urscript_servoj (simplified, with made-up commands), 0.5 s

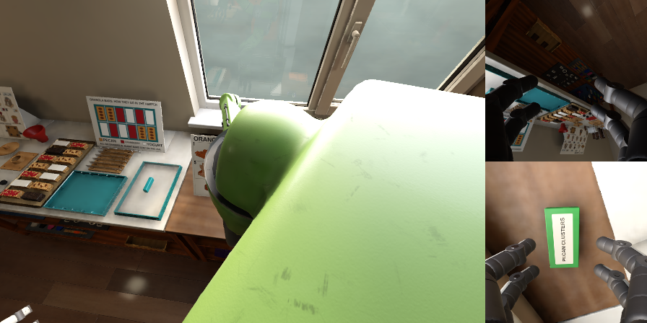R joints 61 39 25 25 34 -108 -109, 364 -699 91, -1 1 -100, 13 99 1, 68, tips 18 -42 146, 18 42 147, -18 42 146, -18 -42 147. L joints 0 -31 75 89 60 -132 -67, 506 150 291, 47 -19 -86, 48 87 8, 64, tips 18 40 147, 18 -40 147, -18 -39 147, -18 39 147. Torso joints 836. Base. Head -68 51. Camera 61 -73 816, 23 -58 -78, -93 -37 0
right: servoj([1.0560, 0.6762, 0.4360, 0.4308, 0.5998, -1.8806, -1.8950])
right: rq_move(117)
right: set_thumb([0.018, -0.042, 0.146])
right: set_index([0.018, 0.042, 0.147])
right: set_middle([-0.018, 0.042, 0.146])
right: set_ring([-0.018, -0.042, 0.147])
left: servoj([0.0050, -0.5342, 1.3172, 1.5506, 1.0399, -2.3023, -1.1622])
left: rq_move(125)
left: set_thumb([0.018, 0.040, 0.147])
left: set_index([0.018, -0.040, 0.147])
left: set_middle([-0.018, -0.039, 0.147])
left: set_ring([-0.018, 0.039, 0.147])
set_torso([0.836])
set_base([0.000, 0.000, 0.0000])
set_head([-1.1952, 0.8978])

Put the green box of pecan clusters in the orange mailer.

right: servoj([1.0555, 0.7928, 0.2269, 0.3829, 0.5056, -1.6760, -1.9875])
right: rq_move(118)
right: set_thumb([0.018, -0.043, 0.146])
right: set_index([0.018, 0.043, 0.147])
right: set_middle([-0.018, 0.043, 0.146])
left: servoj([0.0063, -0.5351, 1.3175, 1.5513, 1.0407, -2.3028, -1.1627])
left: set_thumb([0.018, 0.041, 0.147])
left: set_middle([-0.018, -0.039, 0.146])
left: set_ring([-0.018, 0.039, 0.146])
set_head([-1.1935, 0.8978])
